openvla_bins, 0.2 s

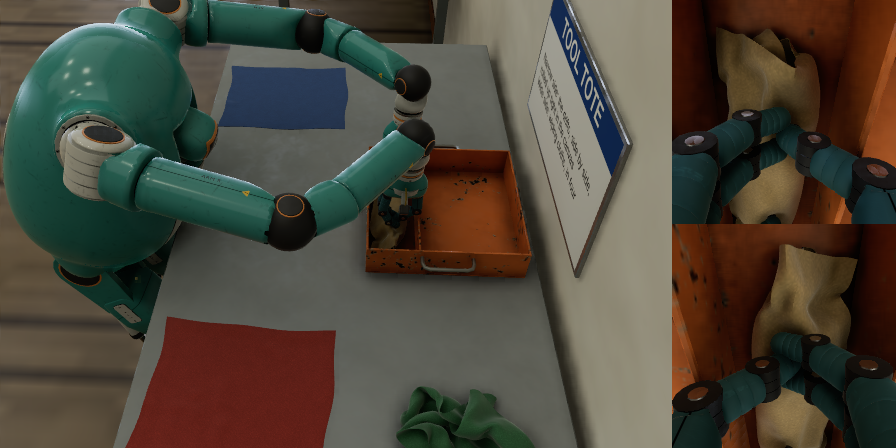R 126 -11 1377, -7 61 79, -100 -7 -3, 0, tips 0 2 142, 12 0 144, -12 1 144. L 136 -97 1456, -7 78 62, 100 8 1, 0, tips 0 4 144, 12 -4 146, -12 -4 146. Base. Camera 1022, 0 -70 -71

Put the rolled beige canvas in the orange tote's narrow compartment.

128 130 130 128 128 128 0 128 128 128 128 128 128 128 128 128 128 128 128 128 128 128 0 128 128 128 128 128 128 128 128 128 128 128 128
